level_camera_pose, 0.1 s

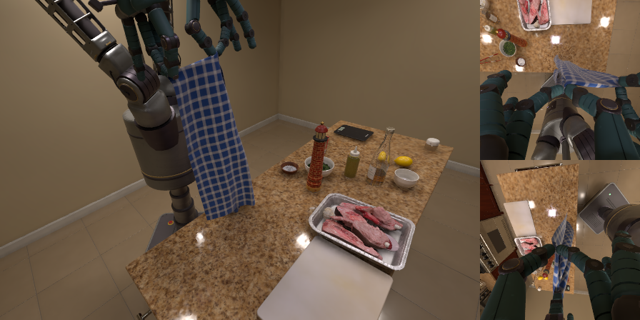R -215 122 697, 18 98 -5, -65 16 74, 0, tips 0 -27 231, 37 136 228, 0 2 233, -37 124 233. L -79 88 815, 11 99 -11, -71 0 -71, 0, tips 0 25 230, 37 -124 232, 0 -3 232, -37 -124 232. Camera 1679, -3 53 84, 100 6 0
R446531424518598495435516574000t500500500i500500500m500500500r500500500 L480522454511599489429500429000t500500500i500500500m500500500r500500500

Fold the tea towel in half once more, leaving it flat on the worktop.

R439528432515599497434513574000t500516494i500506496m500478488 L473519461509599491429500429000t500487496m500519490
